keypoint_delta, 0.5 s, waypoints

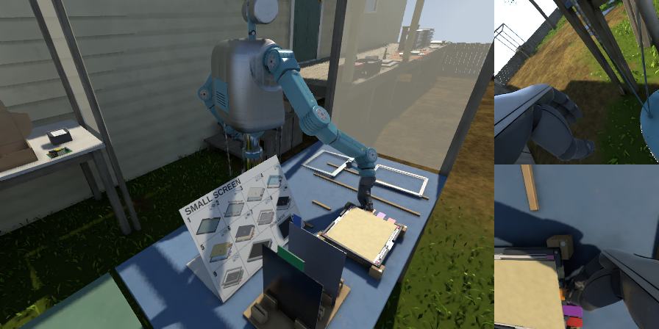R 460 660 754, -3 24 -97, 1 97 24, 0, tips 15 41 124, 21 51 125, 4 53 125. L -34 819 1600, 0 100 0, -97 0 -26, 40, tips 15 -19 125, 21 -75 125, 4 -75 126. Base. Camera 1552, -2 50 87, 100 4 0

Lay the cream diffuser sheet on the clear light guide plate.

R500501498501491497501508501t500494499i500509500m500505500 L500500500496500498505500500t500500499i500500500m500500499 B500500500
